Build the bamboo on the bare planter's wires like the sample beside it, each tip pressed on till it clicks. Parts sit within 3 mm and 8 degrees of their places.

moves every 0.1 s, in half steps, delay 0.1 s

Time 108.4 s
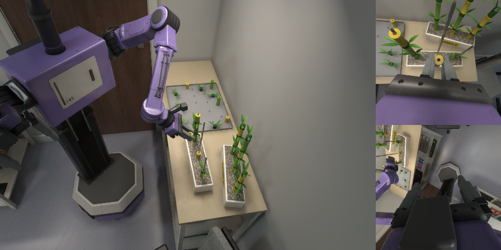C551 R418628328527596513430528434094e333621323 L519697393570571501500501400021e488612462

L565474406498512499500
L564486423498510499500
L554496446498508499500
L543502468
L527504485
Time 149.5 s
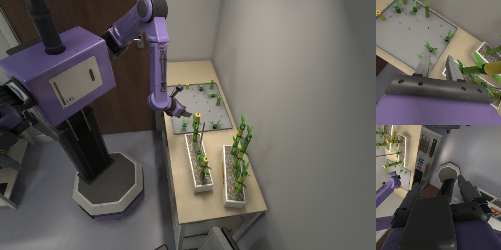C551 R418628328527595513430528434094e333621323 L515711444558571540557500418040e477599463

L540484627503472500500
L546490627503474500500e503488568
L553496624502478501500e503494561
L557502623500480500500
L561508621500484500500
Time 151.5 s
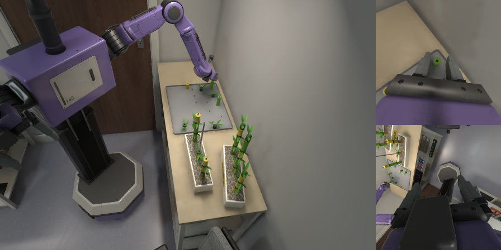C551 R418628328527596513430528434094e333621323 L557734536541571557581500441040e493622508

hold
hold
L500510500
L499522502
L499536502
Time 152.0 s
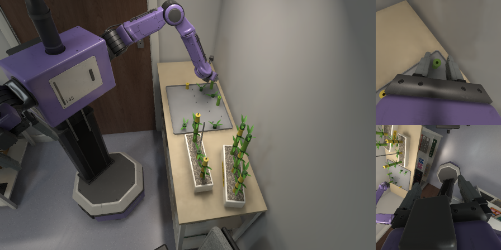C551 R418628328527595513430528434094e333621323 L558735537541571558581500442040e493623509

L500542500e512534497
L502540501e512534497
L500534500e511528496
L500520500
hold
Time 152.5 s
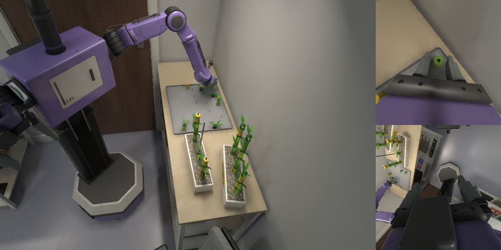C551 R418628328527596513430528434094e333621323 L558743537541571558581500442040e496630508

hold
L500500500500500500477
hold
hold
hold
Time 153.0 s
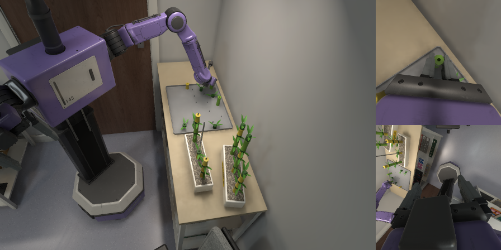C551 R418628328527596513430528434094e333621323 L558744537541571558581500442021e496631508

hold
L500500500500500500495
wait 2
L500488500500500500504
L500476497
L499468492498502499500
L495464481
L490458457500500500500
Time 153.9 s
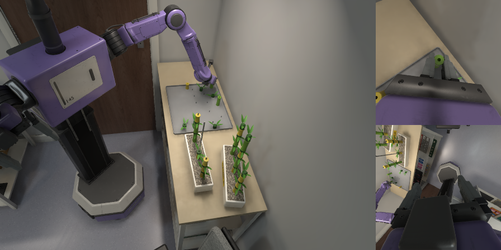C551 R418628328527596513430528434094e333621323 L558740536542571557581500441021e495628508

L484450429
L479444403502496501500
L476440388500494500500e489444443
L474438381e487446439
L473438378500494500500e484450439
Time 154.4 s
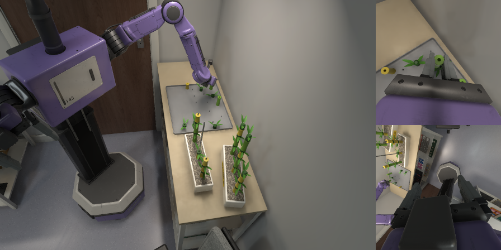C551 R418628328527596513430528434094e333621323 L554729519541571558582499443021e493618502

L473438378499494502500e483456444
L472440380500494503500
L473438378500494500500
L473440378500494500500
L474438376
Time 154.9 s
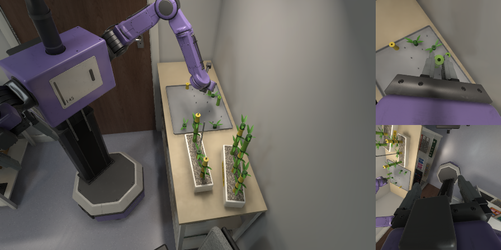C551 R418628328527596513430528434094e333621323 L548716493539571559584499446021e489608489

L473438378
L473436378499500502500
L474434381499504502500
L475430382500512500500
L475428385500520500500e462466455
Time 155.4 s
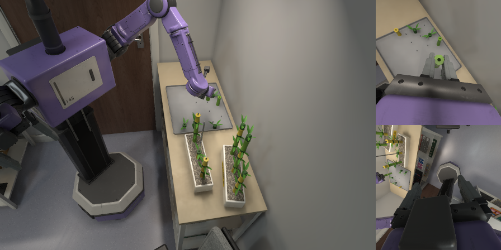C551 R418628328527596513430528434094e333621323 L543702467539571559584500446021e484602478

L477426389500528500500e457464464
L481424391500534500500
L482422392500540500500
L485422392500544500500
L486424391500544500500
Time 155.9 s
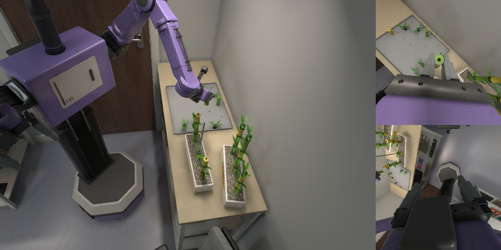C551 R418628327527596513430528434094e333621323 L538685442551571549569500428021e475595471

L486426388500544500500
L485428385500544500500
L485432385500544500500
L484436384500544500500
L484442387499544502500e480494480
